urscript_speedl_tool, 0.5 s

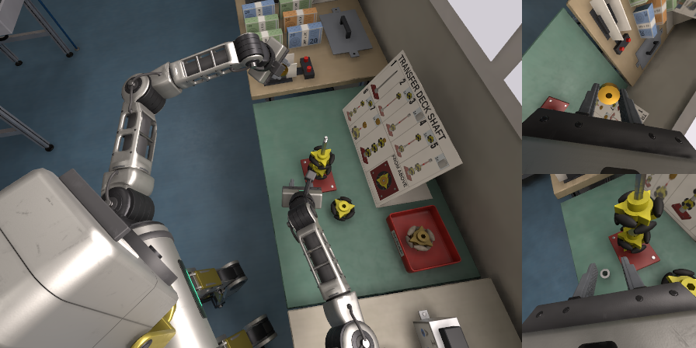R 60 848 385, 5 66 75, 100 0 -7, 43. L 11 651 674, 37 79 48, 62 -60 50, 35. Base. Camera 958, -7 89 45, 100 8 0

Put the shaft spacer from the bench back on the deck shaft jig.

speedl(in_tool([-0.078, -0.042, 0.049, -0.04, 0.02, 0.03]), a=5) # right
rq_move(155) # right
speedl(in_tool([0.000, 0.000, 0.000, 0.00, 0.00, 0.00]), a=5) # left
rq_move(198) # left
set_base([0.000, 0.000, 0.000])
